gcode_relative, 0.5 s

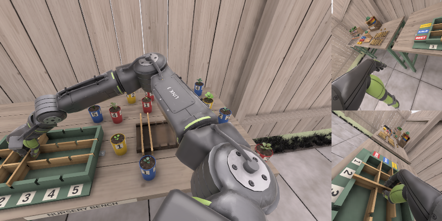R 605 -99 869, 13 11 -99, 86 48 17, 3, tips 15 43 123, 21 59 126, 0 64 127, -10 40 66, -22 39 60. L 452 329 1038, 1 -1 -100, -100 -9 -1, 96, tips 15 12 123, 21 -106 124, 4 -106 125, -13 -107 122, -28 -104 102. Base. Head -59 38. Camera 67 -73 1287, 41 -68 -61, -85 -52 0

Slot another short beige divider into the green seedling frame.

T1 G91 G1 X0.7 Y-0.7 Z-8.7 A0.0 B0.0 C0.0 S0.4
